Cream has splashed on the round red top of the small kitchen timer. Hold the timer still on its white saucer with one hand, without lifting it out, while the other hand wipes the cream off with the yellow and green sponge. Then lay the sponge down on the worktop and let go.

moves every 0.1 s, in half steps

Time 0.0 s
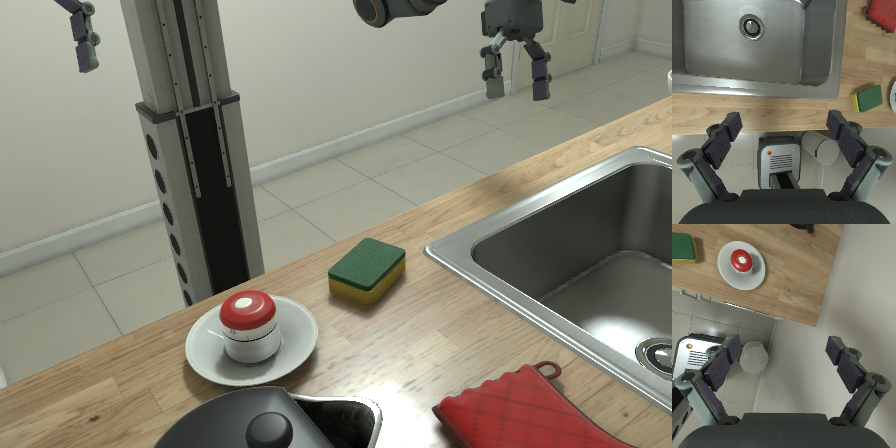C532 R421543402512589456436473428106e341474457 L563582463503588452425470441106e520562553

R498498504500500500482 L499498502500500500482
R502502501499498497500 L499498502499486506500
R509506496498496495500 L499498502499466520500
R519514490498492490500 L501498503498436535500
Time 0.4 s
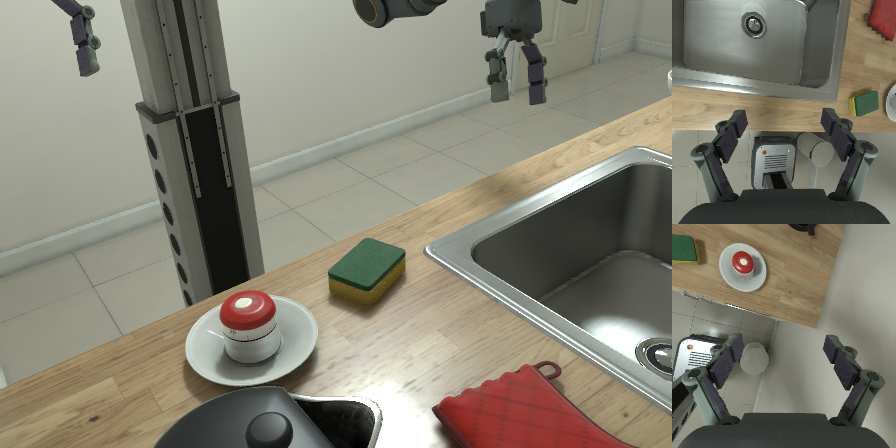C532 R422544401513589456436473428096e341474457 L563582462503588452432466435090e520562553

R528520485498490486500 L501498503496406552500
R537524481499486481500 L501498503495386563500
R542528479498484478500 L501498503495374570500
R543530477496482478500 L498498504494370571500
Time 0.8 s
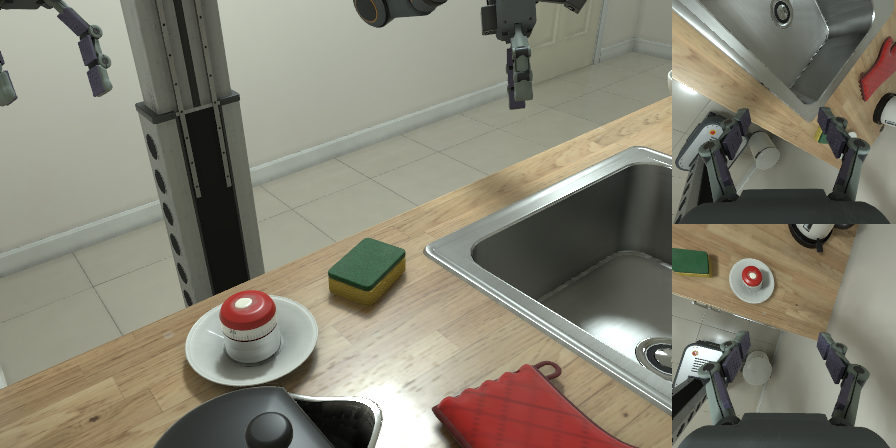C532 R428548398524587456440478423088e344471455 L564582462503588452492452413088e520561553

R544530476497482476500 L498498504496368572500
R543530477497482476500 L498498504496366572500
R543530477496482473500 L499498502496366572500
R541530478496482473500 L499498502494366571500
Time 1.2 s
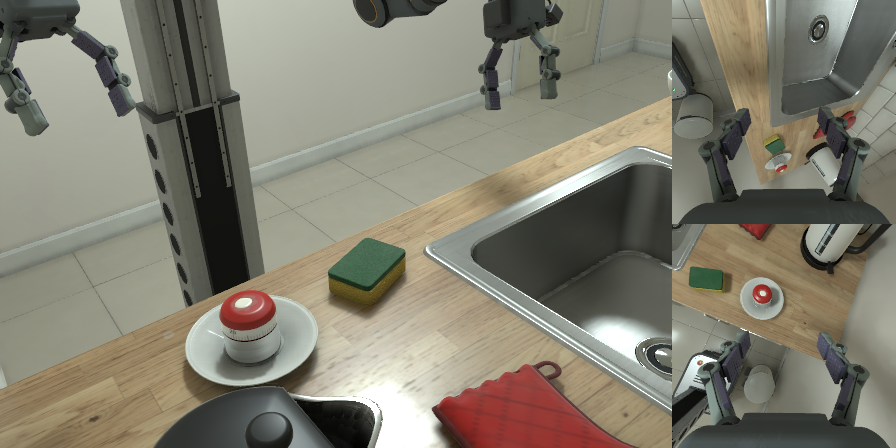C532 R435553394539582458444484418088e348469453 L563582463503588452566462435088e520561553

R538528479496482473500 L501498503494368571500
R534526482495480475500 L501498503494368573500
R533526484495480475500 L501498503494368573500
R531524484495482475500 L501498503494366573500
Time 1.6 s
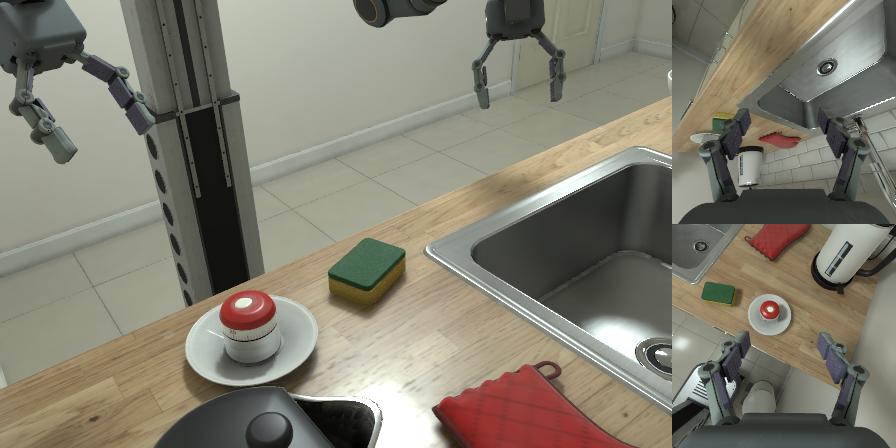C532 R440558390553575461451489413088e352469449 L564582463503588452600495497088e520561553

R529522483495482475500 L499498502496366572500
R528522485496482473500 L499498502496368572500
R525520486496480473500 L499498502495368574500
R524520488498480474500 L498500504494368573500
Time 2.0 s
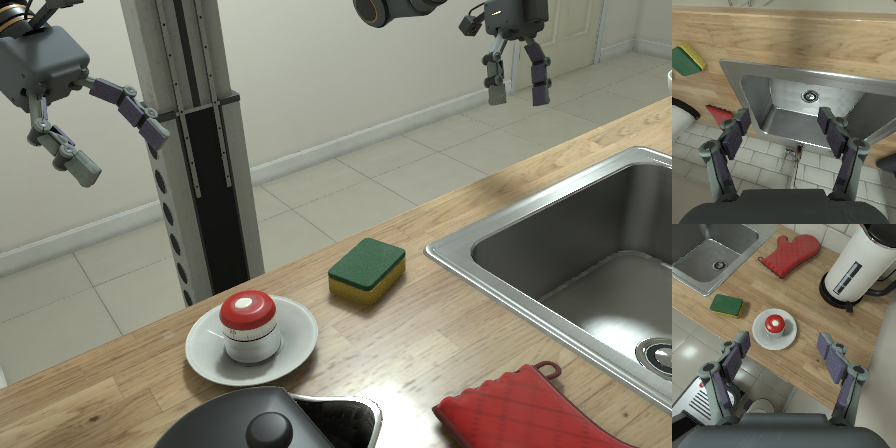C532 R445562387567566465459494409088e359469445 L564582462503588452573531561088e520561553

R522518489497480476500 L500498504494368573500
R521518490497482476500 L500498504494374567500
R519516490497482476500 L501498503495386563500
R517516489497482476500 L491502495496412555500
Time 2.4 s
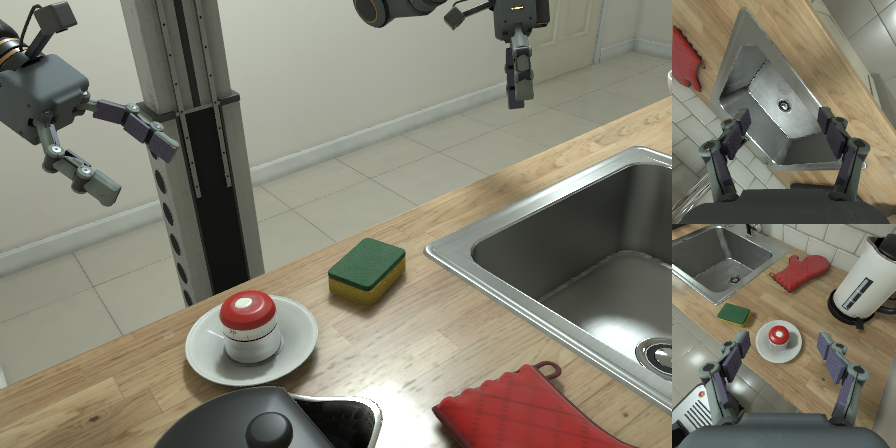C532 R448565385578556472468497405088e366470440 L564582463503588452508548587088e520562554

R515516488497482476500 L477508484496442547500
R514516489499482477500 L462514469494468542500
R513512493498484478500 L449520460492480541500
R511510497499484481500 L443522454490486542500
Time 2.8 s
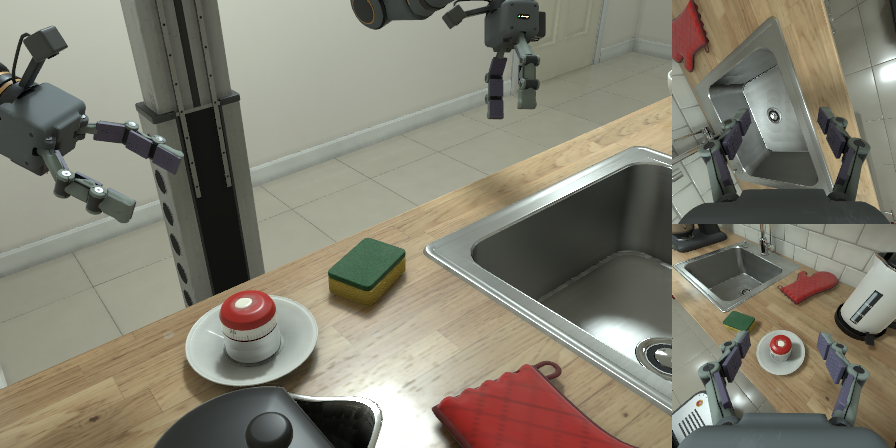C532 R451568383586546479477500403088e375474436 L558584458493586449479548585088e519562551

R509506500497486485500 L437522452489486546500
R506504501498490487500 L435520451489488546500
L435520451489488546500
L436520449489488546500
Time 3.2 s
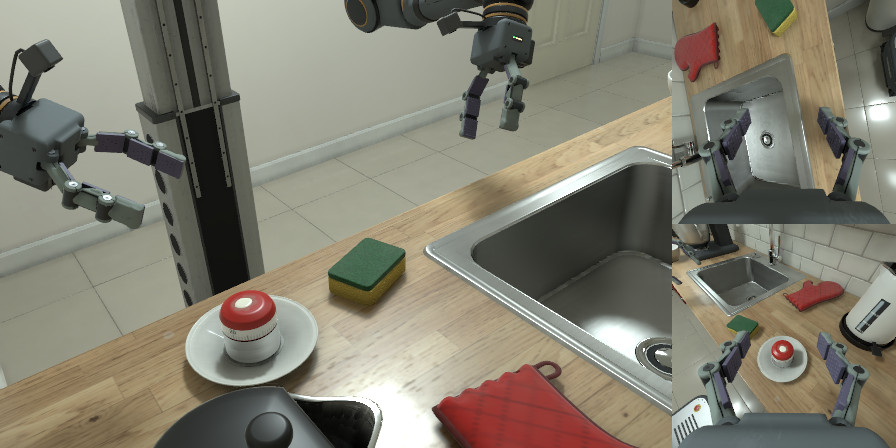C532 R452569383590541483482500402088e380478433 L548588450476579444462545580088e516562547

L436520449489486546500
L436518449489486546500
L435518451489486546500
L435518451489486546500
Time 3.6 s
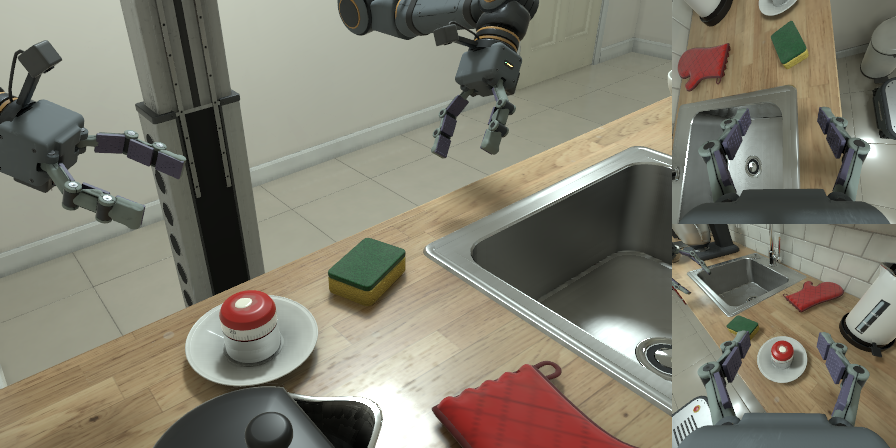C532 R452569383590540483482500402088e380478433 L538591442462569438446538575088e512562543

L437518452489486546500
L437518452491486547500
L437516452492484546500
L435516451492484546500
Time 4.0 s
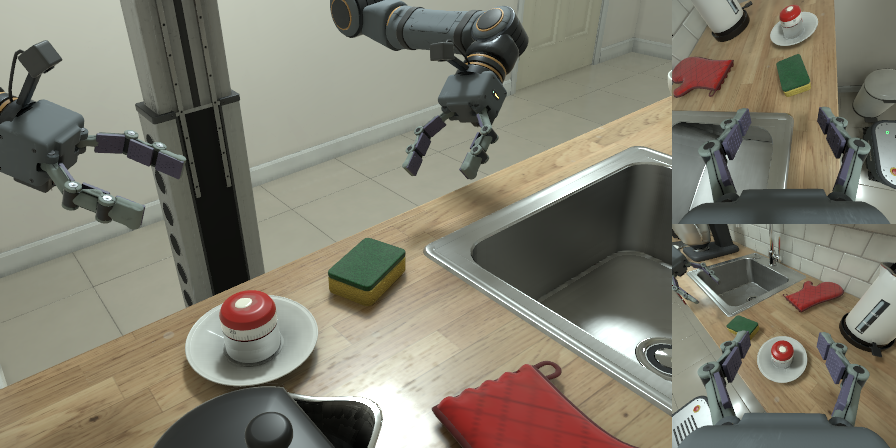C532 R452569383590540483482500402088e380478433 L529594434452555432432525569088e509563539

L435514451492484546500
L435514452492484546500
L436512453492484546500
L441512458492486541500
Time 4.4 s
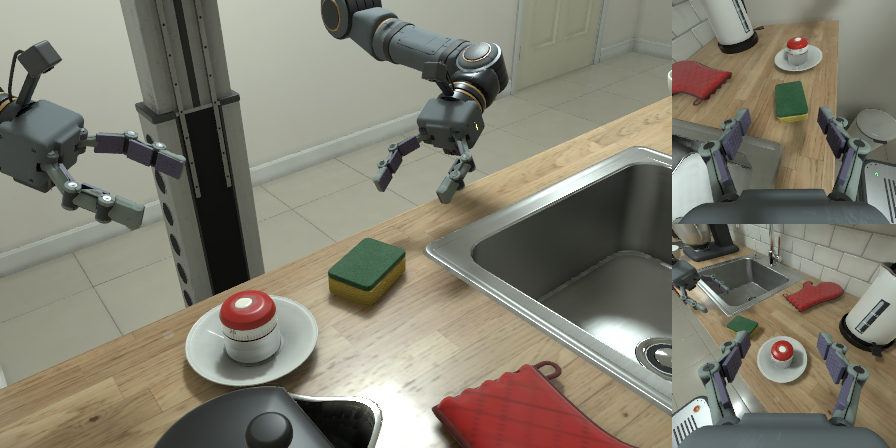C532 R452569383590540483482500402088e380478433 L519597426446540426422510562088e505563536

L449510464495488536500
L464508474496490525500
hold
hold
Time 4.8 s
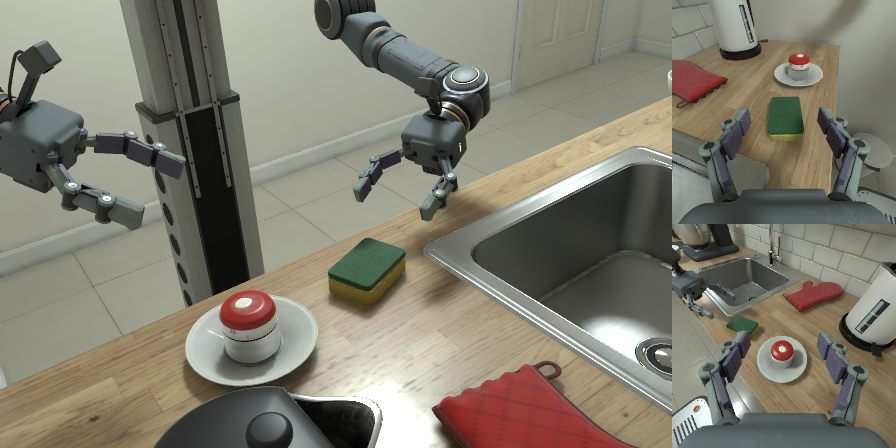C532 R452569383590540483482500402088e380478433 L513598421445531423419500558088e502562533

hold
L500498504499500502500
hold
hold
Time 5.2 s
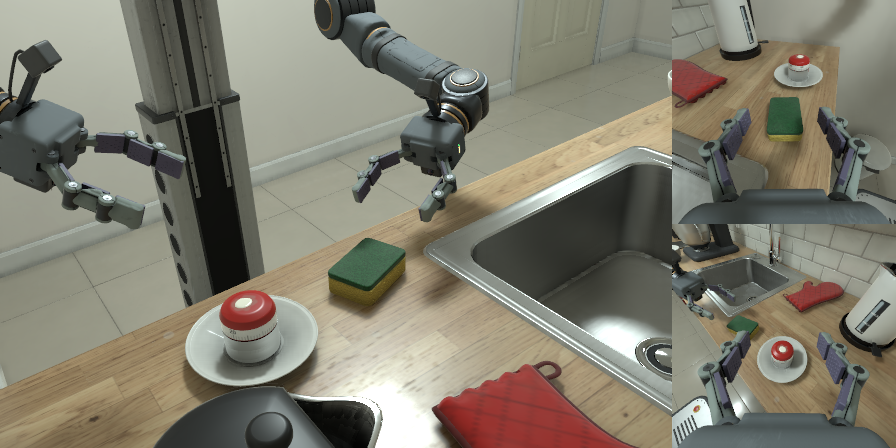C532 R452569383590540483482500402088e380478433 L513599421445531422418500558088e502562533

hold
hold
R500496504 L500496504
R501494507 L501494507
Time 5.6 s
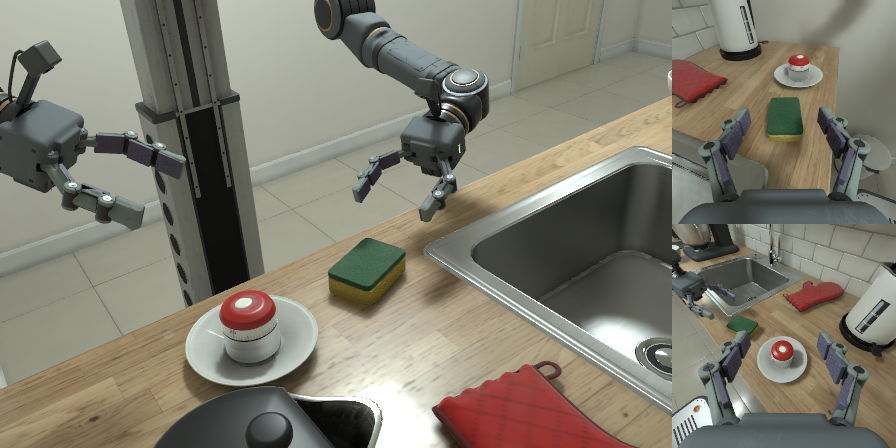C532 R452569383590540483482500402088e380478433 L513598421445531422418500558088e502562533

hold
R501494507
hold
hold
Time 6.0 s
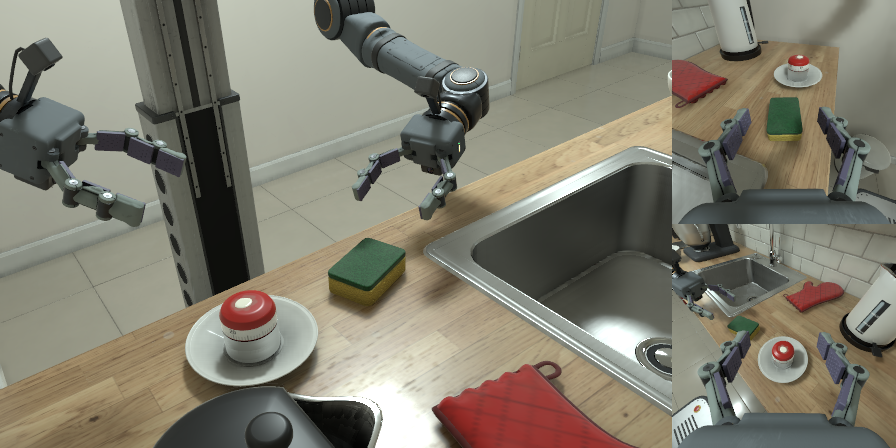C532 R452568383590540483482500402088e379477434 L513598422445531422418500558088e501562533

hold
hold
hold
hold
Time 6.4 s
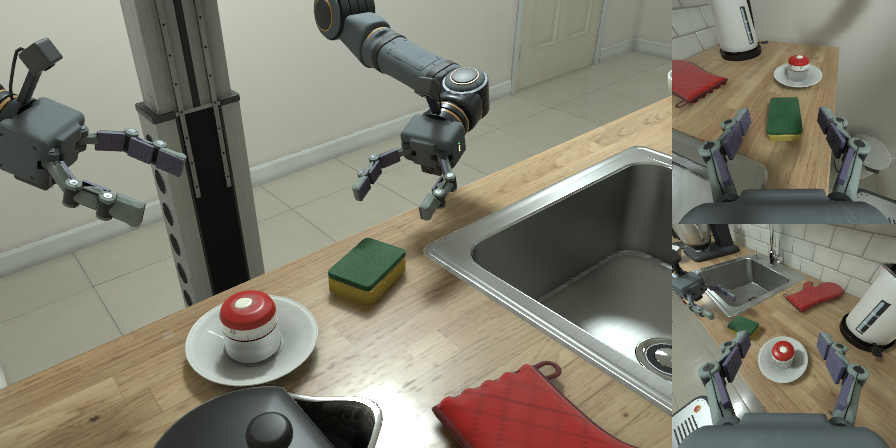C532 R452568383590540483482500402088e379477434 L513598422445531422418500558088e501562533

Re499504502 Le501508498
hold
Re491508504 L499496502e498520499
Re490510506 L499494502e498522499
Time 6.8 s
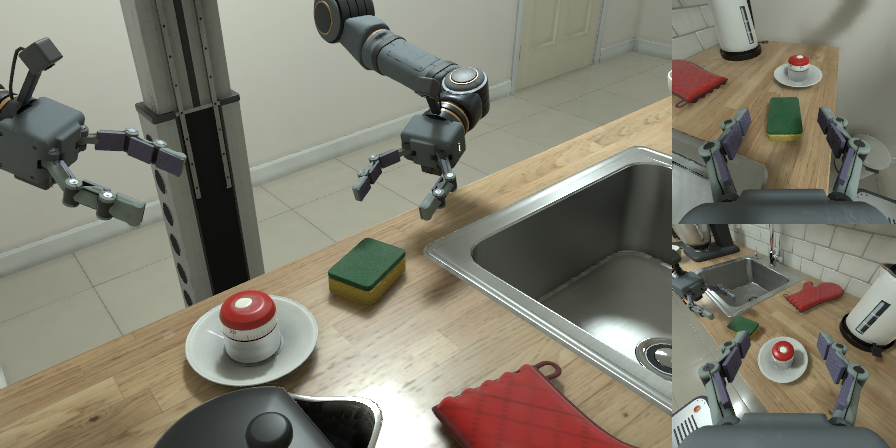C532 R452568383590540483482500402088e378478434 L513598422445531422418500558088e501564534

R498496504e486512509 Le498526499
Re485512508 Le500528500
Re484514510 Le500530500
Re481518510 Le500534500
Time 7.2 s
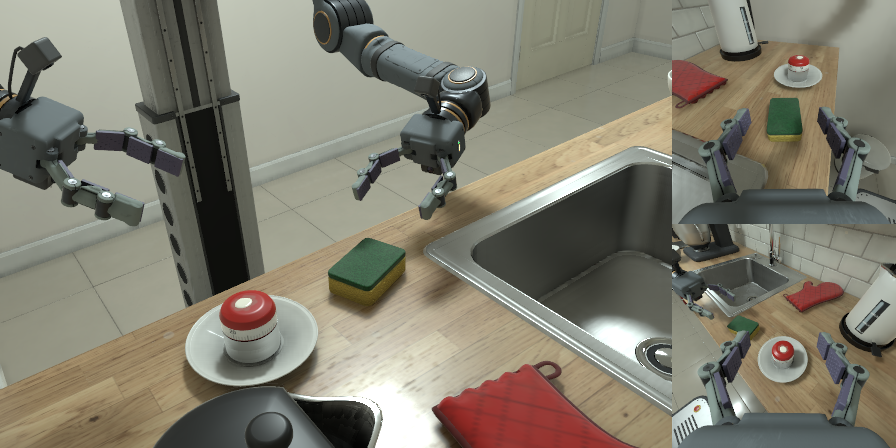C532 R451568383590540483482500402088e375480435 L513598422445531422418500558088e501568534

Re480520512 Le498538499
R501496503e477522513 Le498542499
Re477526515 Le499544497
Re474528516 Le499546497
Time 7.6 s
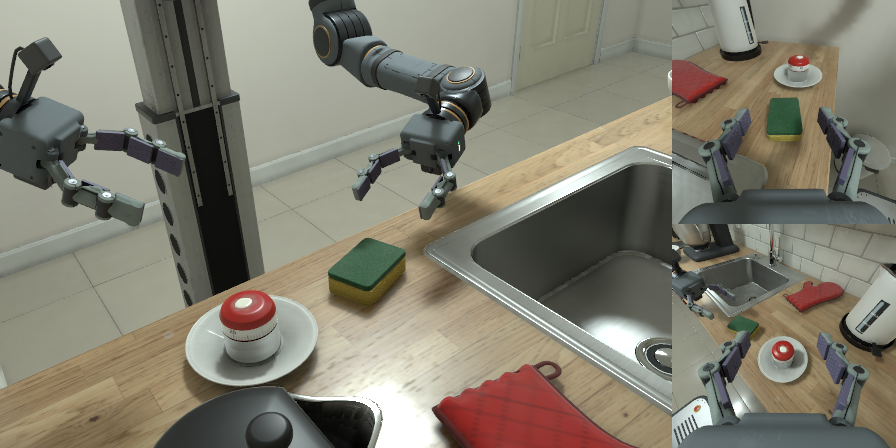C532 R452568383590540483482500402088e371483438 L513598422445531422418500558088e500575535

Re473532517 Le500548496
Re472534519 Le500550496
Re472538519 Le501552494
Re471540521 L501496503e504552493
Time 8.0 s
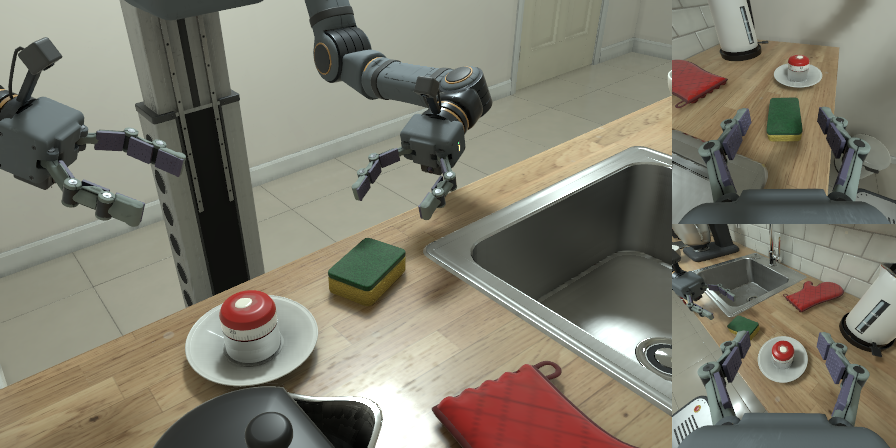C532 R452568383590540483482500402088e365489441 L513598422445531422418500558088e500582535

Re471542521 Le504552493
R500496504e474544520 Le505552491
Re474544520 Le505552491
Re476546519 Le506552489
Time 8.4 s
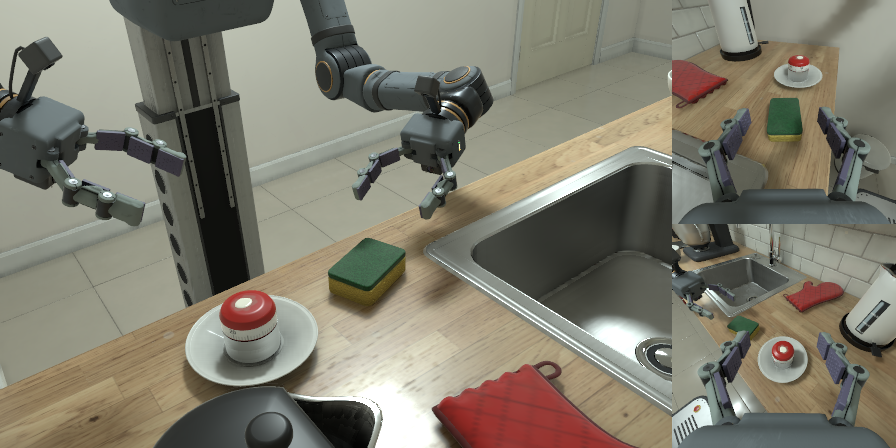C532 R452568383590540483482500402088e360495444 L513598422445531422418500558088e500591534

Re479546518 Le506552488
R500496504e481546519 Le506550488
Re482546518 Le507550486
R500496504500500500500e485546517 Le507548486
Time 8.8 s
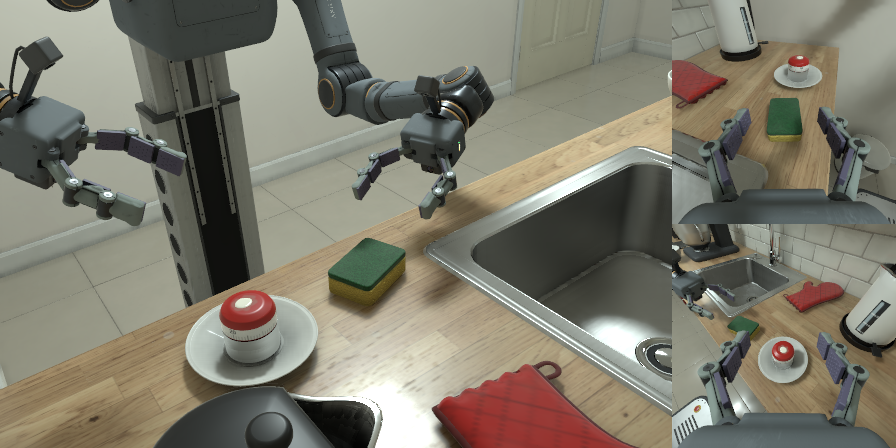C532 R452568383590540483482500402088e356503448 L513598422445531422418500558088e500599532

Re487546516 Le508548484
Re489546517 Le508548484
R498496504e490546515 Le509548482
Re492544516 Le509546482
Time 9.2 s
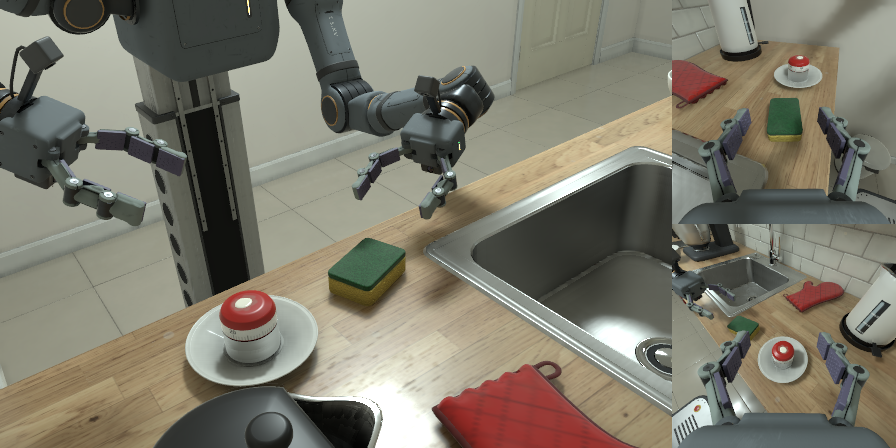C532 R452568383590541483482500402088e354510450 L513598422445531422418500558088e502606530

Re494542515 Le511544483
Re497540514 Le512542481
Re498538512 Le512542481
Re500538513 Le512542481
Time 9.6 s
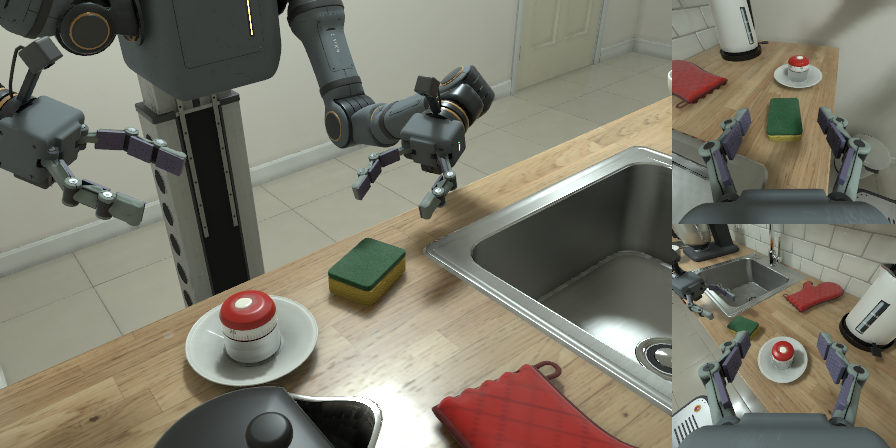C532 R452568383590541483482500402088e352517453 L513598422445531423418500558088e503613528

Re502536514 Le513542480
Re504536513 Le513542480
Re506536514 Le514540478
Re509534514 Le514540478
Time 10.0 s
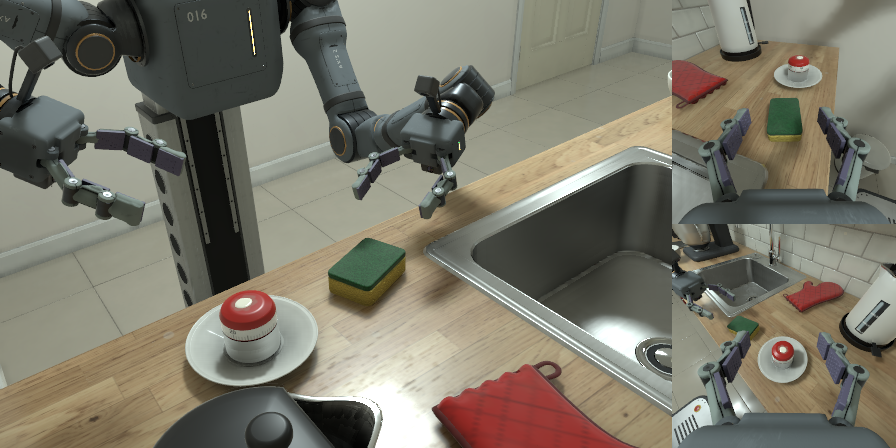C532 R452568383590541483482500402088e352523455 L513598422445531422418500558088e505620525

Re509534514 Le514538478
Re511532514 Le514538478
Re511532513 Le514536478
Re513530514 L501498503e514534478
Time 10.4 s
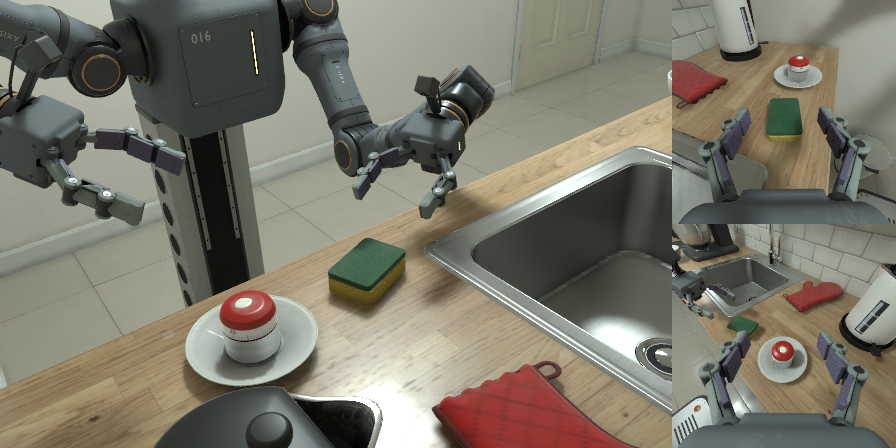C532 R452568383590541483482500402088e353528458 L513598422445531422418500558088e507626522

Re514530512 Le516534479
R500498504e514528512 L501500503e515530481
Re515526510 Le512526481
Re513522509 Le511522483
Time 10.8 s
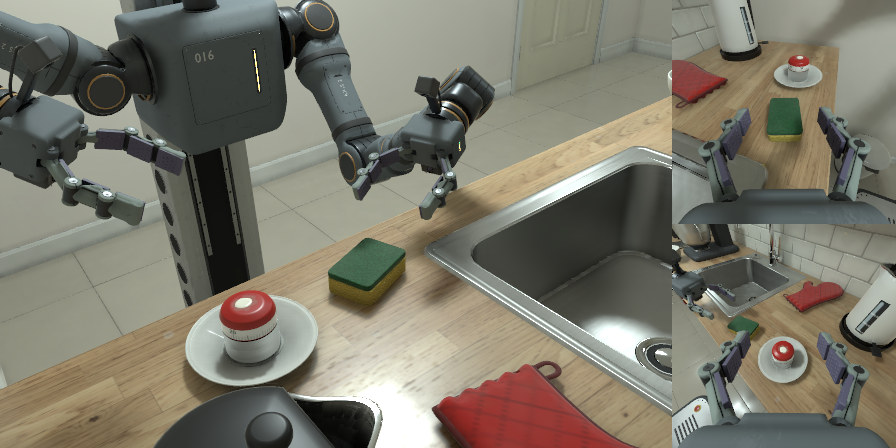C532 R452568383590541483482500402088e355532460 L513598422445531422418500558088e509631519

Re512520506 Le510520485
Re512518506 Le509516487
Re511516506 Le508514488
Re512514504 Le507512490
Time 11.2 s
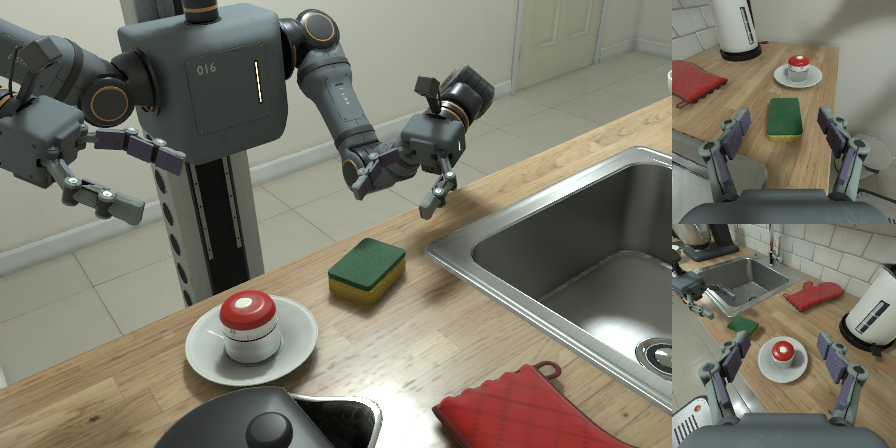C532 R452568383590541483482500402088e356535461 L513598422445531422418500558088e510634517

R500500504
Re508510502 Le505508494
hold
Re508508502 L500500504e503506495
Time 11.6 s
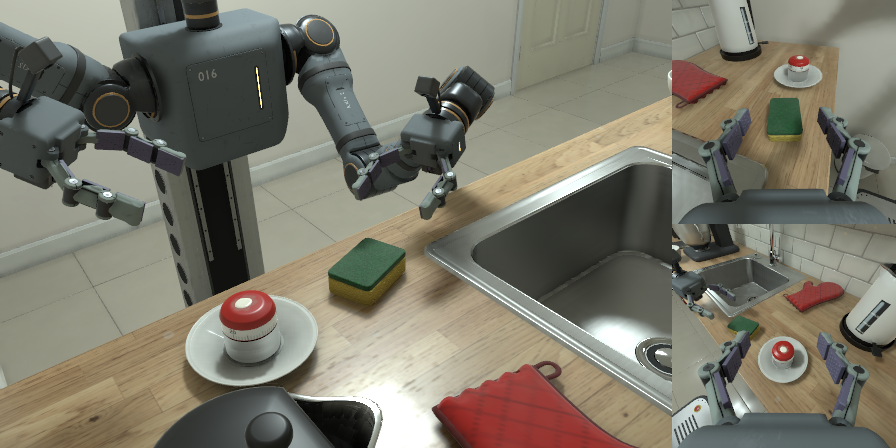C532 R452568383590541483482500402088e357537462 L513598422445531422418500558088e511635516

hold
hold
hold
hold
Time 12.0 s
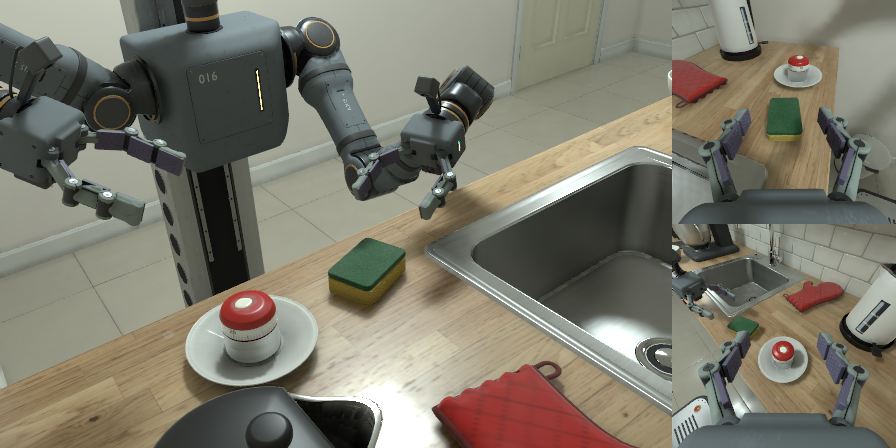C532 R452568383590541483482500402088e357538462 L513598422445531422418500558088e511636515

R500520504
R500544504
R500576504
R499598502
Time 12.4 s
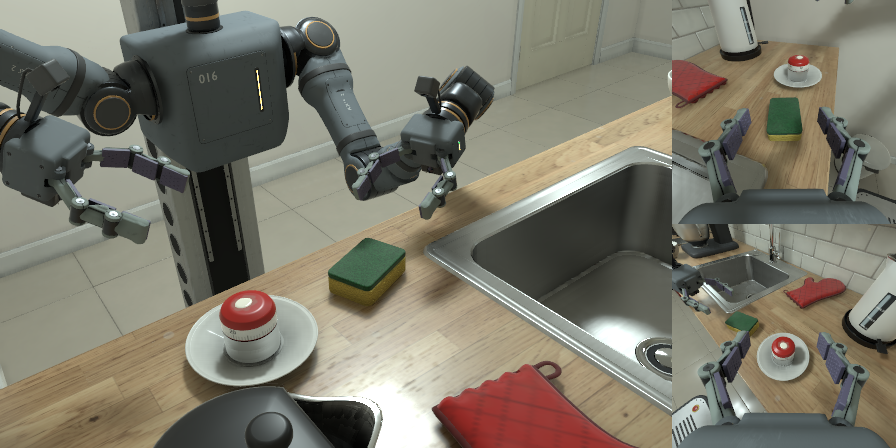C532 R452575383590540483482500402088e356540461 L513598422445531422418500558088e511636515

R499612502
R498616504
R500606504
R499588506
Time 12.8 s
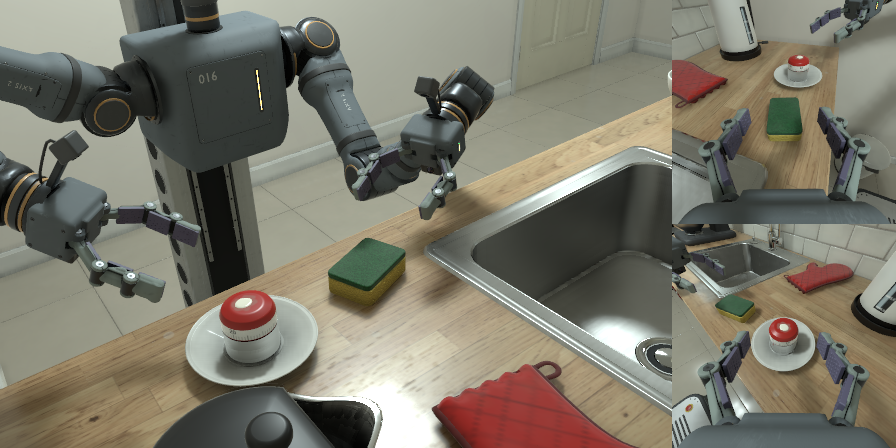C532 R452593383590540483482500402088e352548456 L513598422445531422418500558088e511636515

R500558504
hold
hold
hold
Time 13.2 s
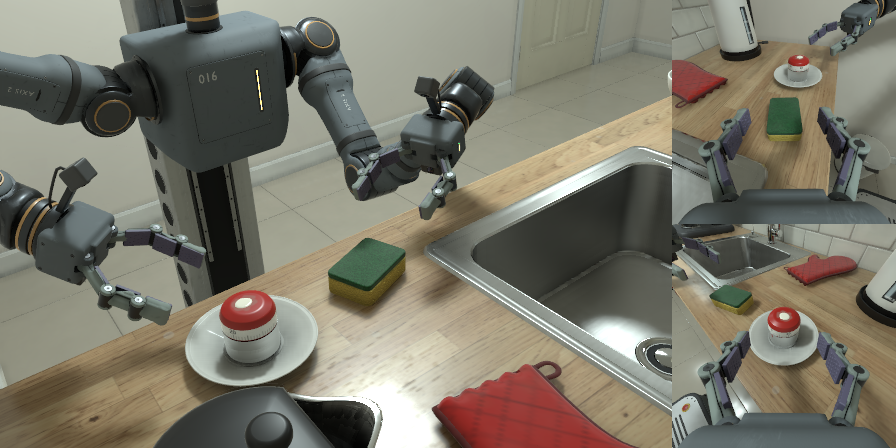C532 R452598383590540483482500402088e352551454 L513598422445531422418500558088e511636515

hold
hold
L491514491
L484532483
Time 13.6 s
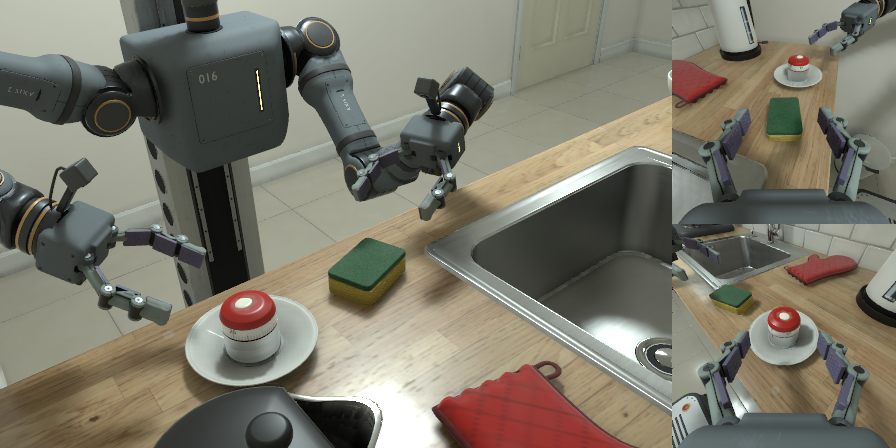C532 R452598383590541483482500402088e352551454 L513599421445531422418500558088e511636515

L478554473500502500500
L475564471
L479566476
L484562483
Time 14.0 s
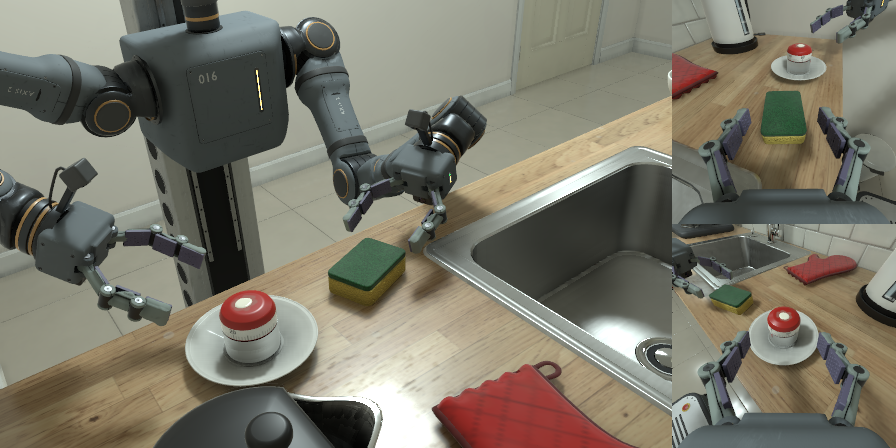C532 R452598383590541483482500402088e352551454 L509608417444531423419500559088e505639515

L490548493
L495536497
L497522501
hold
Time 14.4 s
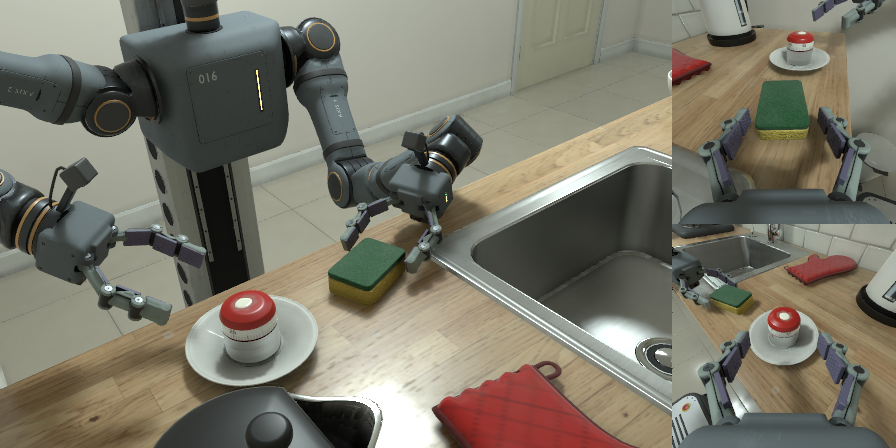C532 R452598383590541483482500402088e352551454 L508614416444531423419500559088e502641517

hold
L501498503500500500460
L501498503500500500460
L501498503500500500460
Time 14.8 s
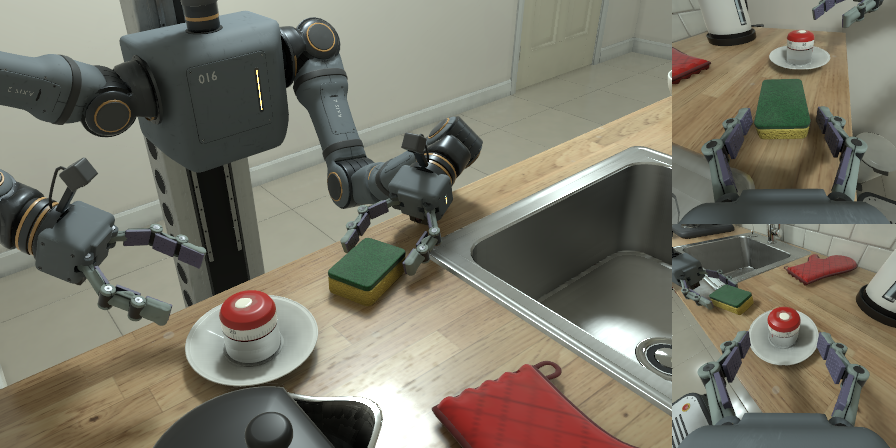C532 R452598383590540483482500402088e352551454 L508615416444531423419500559081e502641517

L501498503500500500460
L501498503500500500465
hold
L501498503
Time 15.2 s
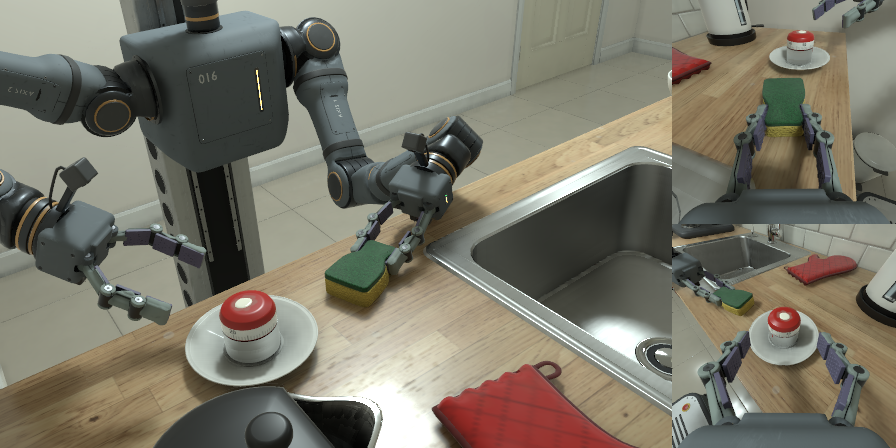C532 R452598383590540483482500402088e352551454 L508614416444531423419500559042e502641517

hold
hold
hold
L497478501500502500500
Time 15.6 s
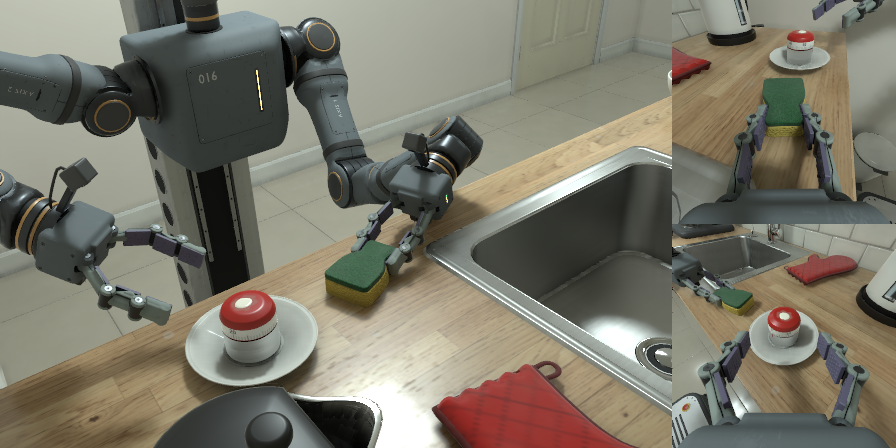C532 R452598383590540483482500402088e352551454 L508614416444531423419500559042e502641517

L495456497501506498500
L482422486501510498500
L472404476502514496500
L473418479502512496500
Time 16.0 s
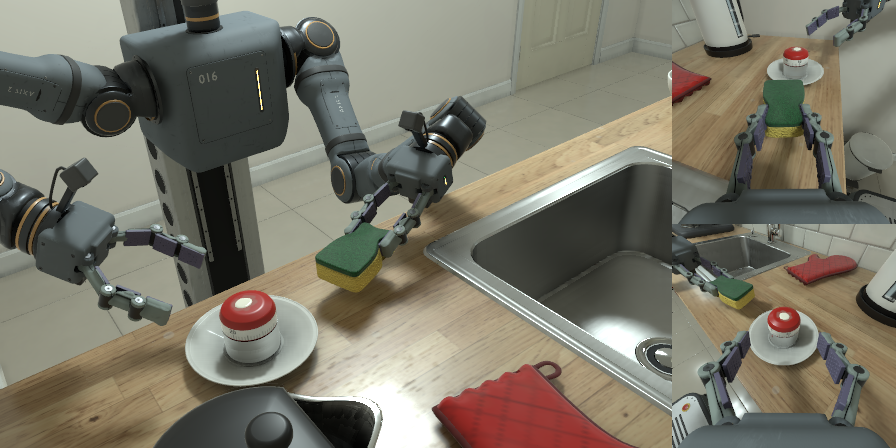C532 R452598383590541483482500402088e352551454 L505604413441532426422500563042e504636512

L482448486
hold
hold
hold
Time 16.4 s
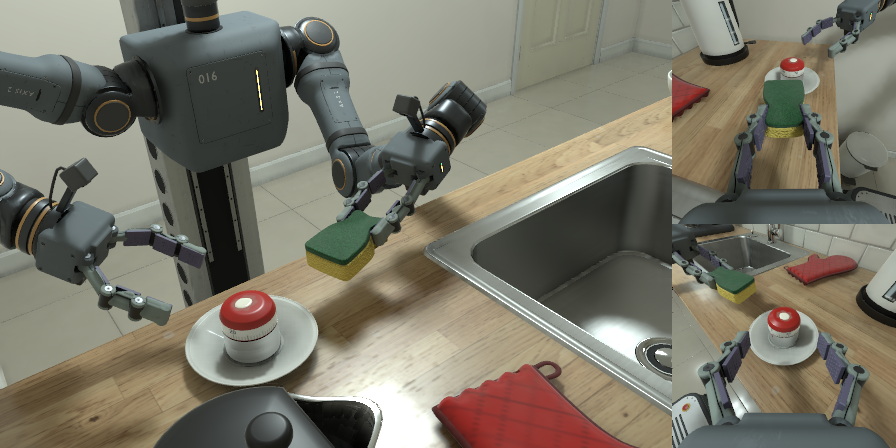C532 R452598383590541483482500402088e352551454 L504600412439533428424500565042e505630508

hold
R515516501500500500490 L493482496500504500500
R532534499 L483470489500508500500
R555552495 L469458473501514498500
